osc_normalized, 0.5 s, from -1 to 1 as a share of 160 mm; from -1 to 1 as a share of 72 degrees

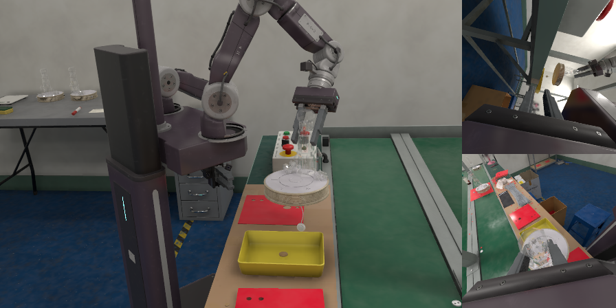R 143 -443 257, -64 -30 -71, -41 91 -1, 41. L 163 -50 1, -17 -99 -1, 1 -1 100, 22. Camera -670 -1304 661, 53 78 -35, 81 -58 -6

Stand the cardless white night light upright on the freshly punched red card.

[0.156, 0.657, -0.269, -0.001, 0.002, -0.088, 0.44, 0.001, 0.002, 0.000, 0.000, 0.000, 0.000, 0.60]
